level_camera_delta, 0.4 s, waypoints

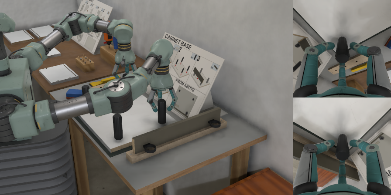R 40 760 1362, 0 100 0, 80 0 60, 46, tips 0 -31 147, 27 15 146, -26 16 147. L -113 760 1620, 0 100 -1, -89 0 -45, 46, tips 0 31 147, 26 -15 146, -27 -15 146. Base. Camera 858, -1 47 88, 100 3 0

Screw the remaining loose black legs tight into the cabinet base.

R500498500501388500499t500501500i500500500m499500500 L500500499500388500499t500500500i500500500m501500500 B500500500
